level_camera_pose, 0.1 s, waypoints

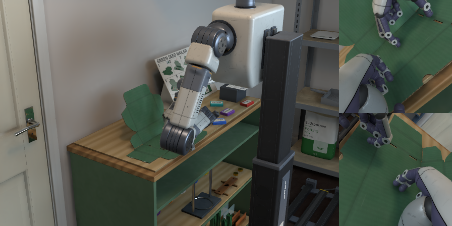R 25 874 1925, 5 100 4, -68 7 -73, 84, tips 15 -3 124, 24 97 125, 7 94 125, -10 40 66, -22 39 59. L 58 881 1775, -8 99 8, 73 11 -68, 25, tips 16 -19 106, 16 -75 108, 6 -44 75, -10 -41 66, -21 -39 60. Base. Camera 903, 0 38 93, 100 0 0
R506718731505600504432507427084t500500500i500500500m500500500r500500500l500500500 L515720694492599508573511432025t500500500i500500500m500500500r500500500l500500500 B500500500

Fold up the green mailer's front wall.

R507722732509599506432511428091m499515501l501500500 L514725694493599508573511432025r500501500l500501500
